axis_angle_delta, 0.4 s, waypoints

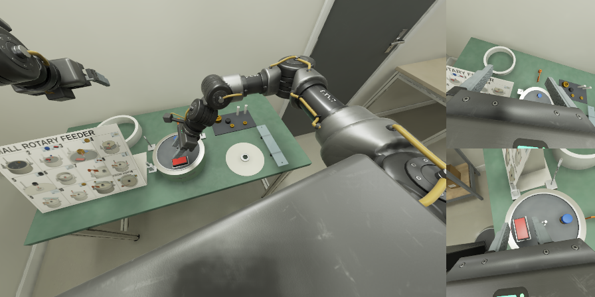R 487 15 980, 9 61 -79, 99 -15 0, 47. L 603 180 1233, 74 -4 -67, -5 -100 0, 110. Base. Camera 115 -28 1475, 51 -22 -83, -40 -92 0

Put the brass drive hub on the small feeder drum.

right position: 8.1 -5.8 1.5; rotation: 0.16 -0.11 -0.98 14.0; gripper: 5.6
left position: 0.0 -0.1 0.0
base: 0.0 0.0 0.0
